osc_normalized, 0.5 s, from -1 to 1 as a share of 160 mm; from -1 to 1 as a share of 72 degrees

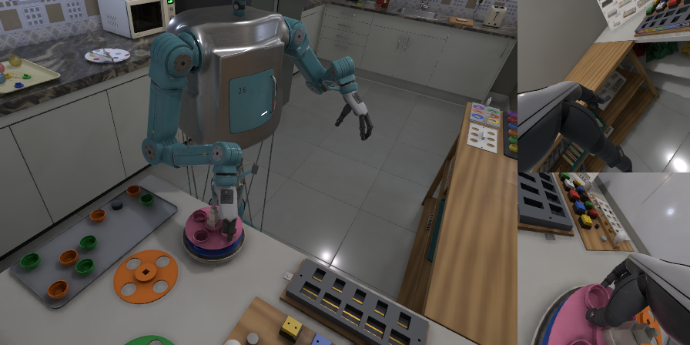R 366 -296 925, 0 0 -100, 76 -65 -1, 28, tips 15 17 124, 15 75 126, 6 45 64. L 360 283 1053, 0 0 -100, -100 0 0, 96, tips 15 12 123, 21 -106 124, 4 -106 125. Base. Camera 842 -706 1632, -54 58 -61, 69 72 8

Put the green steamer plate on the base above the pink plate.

[-0.002, -0.003, -0.010, 0.000, 0.000, 0.000, 0.27, 0.000, -0.022, 0.000, 0.000, 0.032, 0.000, 0.000, -0.008, 0.051, 0.000, 0.000, 0.000, 0.000, 0.000, 0.000, -1.00, 0.000, 0.000, 0.000, 0.000, 0.000, 0.000, 0.000, 0.000, 0.000, 0.000, 0.000, 0.000]
